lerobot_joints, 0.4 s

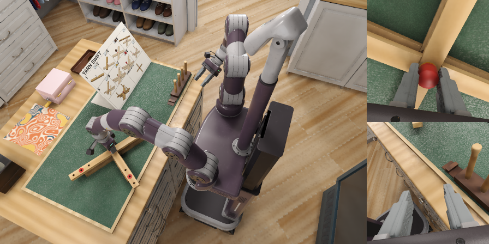R joints 69 6 45 106 -138 -70 -162, 258 -310 151, 40 71 -58, 87 -50 -1, 46. L joints 1 37 19 77 1 47 -109, 530 195 91, 0 -1 -100, 95 -30 0, 29. Torso joints 767. Base. Camera -36 528 1214, 22 -46 -86, -92 -39 -3
{"right_j1.pos": 69.1, "right_j2.pos": 6.2, "right_j3.pos": 45.4, "right_j4.pos": 106.3, "right_j5.pos": -137.8, "right_j6.pos": -69.7, "right_j7.pos": -161.6, "right_grip.pos": 49, "left_j1.pos": 1.0, "left_j2.pos": 37.4, "left_j3.pos": 19.2, "left_j4.pos": 76.7, "left_j5.pos": 0.5, "left_j6.pos": 46.8, "left_j7.pos": -108.7, "left_grip.pos": 30, "t1.pos": 767.4, "forward.pos": 0.0, "left.pos": 0.0, "turn_left.pos": 0.0}

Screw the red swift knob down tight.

{"right_j1.pos": 69.1, "right_j2.pos": 6.2, "right_j3.pos": 45.4, "right_j4.pos": 106.3, "right_j5.pos": -137.8, "right_j6.pos": -69.7, "right_j7.pos": -161.6, "right_grip.pos": 49, "left_j1.pos": 0.9, "left_j2.pos": 36.8, "left_j3.pos": 19.8, "left_j4.pos": 77.1, "left_j5.pos": 0.1, "left_j6.pos": 45.8, "left_j7.pos": -160.1, "left_grip.pos": 0, "t1.pos": 767.4, "forward.pos": 0.0, "left.pos": 0.0, "turn_left.pos": 0.0}
